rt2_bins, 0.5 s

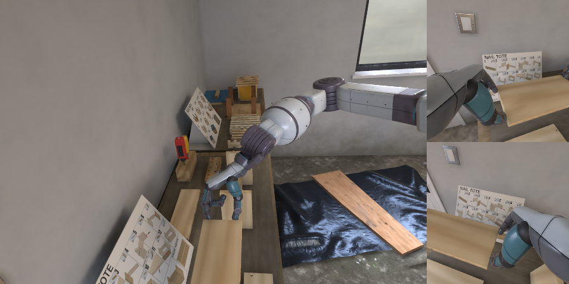R 693 -151 1088, 0 42 -91, 100 -2 -1, 38, tips 19 18 153, 21 99 155, 8 54 93. L 692 174 1091, 0 -55 -83, -100 0 -1, 38, tips 20 -18 153, 21 -98 155, 8 -54 93. Base. Camera 592 469 1704, 14 -86 -49, -99 -11 -9

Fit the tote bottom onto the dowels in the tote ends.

0 128 128 128 128 128 128 180 128 128 128 128 128 128 128 128 128 128 128 128 128 128 128 170 129 128 128 128 128 128 128 128 128 132 94 128
